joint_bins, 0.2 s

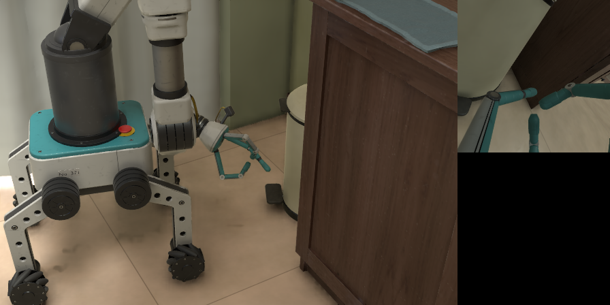R joints 34 8 -87 69 -51 -104 -148, 461 -60 228, 74 -54 -40, -54 -83 14, 9, tips 0 0 200, 13 8 146, -14 8 146. Torso joints 7. Camera 21 -1481 1293, 19 80 -56, 97 -23 0

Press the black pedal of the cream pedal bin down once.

131 134 122 131 131 156 135 13 128 128 128 128 128 128 128 128 128 128
